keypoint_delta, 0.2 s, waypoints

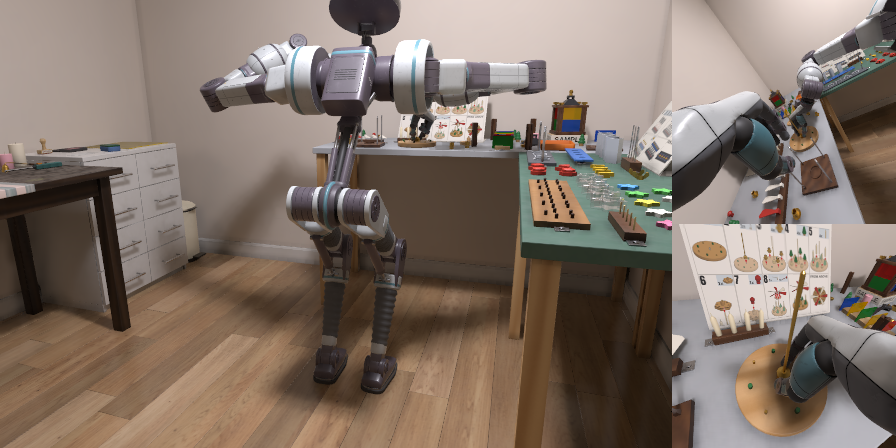R 369 190 2203, -22 91 35, 85 0 53, 11, tips 21 36 152, 23 80 154, 9 55 78. L 17 -56 2230, 37 93 -6, -92 38 12, 32, tips 21 -32 153, 30 -84 155, 6 -84 154. Base. Camera 1032, -1 26 97, 100 2 0

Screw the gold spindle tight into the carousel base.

R505499503490499489493499500t500500500i500501500m500500500 L500500500504498499496502500t500501500i500500500 B500500500
